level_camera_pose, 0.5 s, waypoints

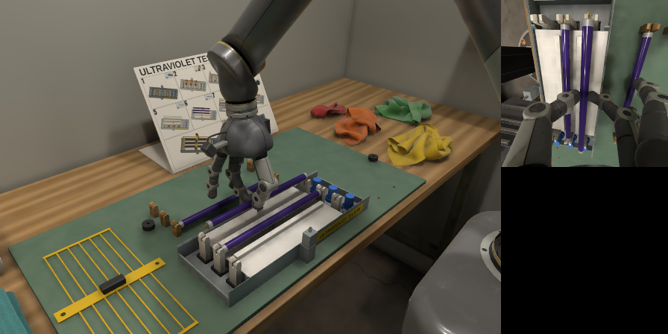R 7 460 668, 11 99 -12, -67 16 72, 10, tips 0 -18 176, 30 94 176, 0 15 178, -30 94 177. Base. Camera 565, 1 50 86, 100 -1 0
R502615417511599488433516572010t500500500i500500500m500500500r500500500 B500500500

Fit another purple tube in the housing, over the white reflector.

R501616417511599489433516572000t500507497m500487495r500501500
